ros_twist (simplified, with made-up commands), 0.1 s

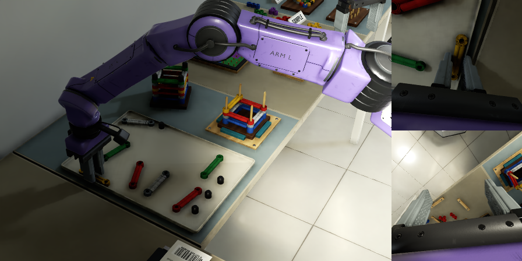R 359 8 1042, 0 0 -100, 0 100 0, 94. L 437 676 804, 0 0 -100, -49 87 0, 20. Base. Camera -454 886 1622, 69 -37 -62, -48 -88 0

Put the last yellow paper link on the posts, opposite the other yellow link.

right_twist: {linear: {x: 0.000, y: 0.000, z: 0.000}, angular: {x: 0.00, y: 0.00, z: 0.00}}
right_gripper: {position: 0.094}
left_twist: {linear: {x: 0.015, y: -0.028, z: 0.001}, angular: {x: 0.00, y: 0.00, z: 0.00}}
left_gripper: {position: 0.020}
cmd_vel: {linear: {x: 0.000, y: 0.000}, angular: {z: 0.00}}
